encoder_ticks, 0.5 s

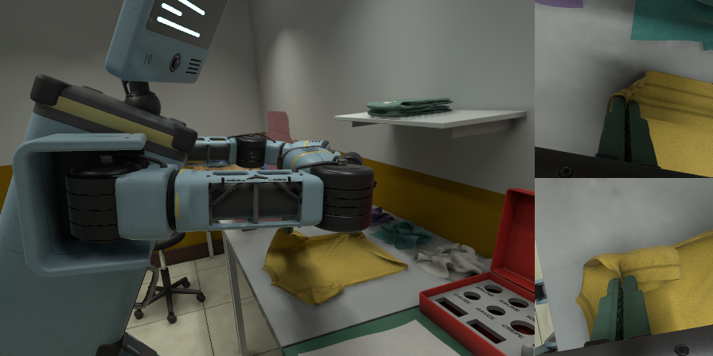R joints 111 14 -92 101 84 -64 -1, 436 90 101, 0 41 -91, 100 -2 -1, 3. L joints 111 9 -99 44 91 -79 35, 661 129 34, 1 2 -100, -1 -100 -2, 2. Torso joints 396. Base. Camera 156 -747 466, 26 94 -24, 95 -29 -10
3308,2202,1002,3196,3004,1325,2032,3,3310,2149,922,2549,3085,1153,2451,2,396,0,0,2048

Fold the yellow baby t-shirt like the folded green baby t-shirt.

3309,2301,997,3265,3016,1331,1998,5,3336,2116,883,2599,3023,1146,2544,5,396,0,0,2048
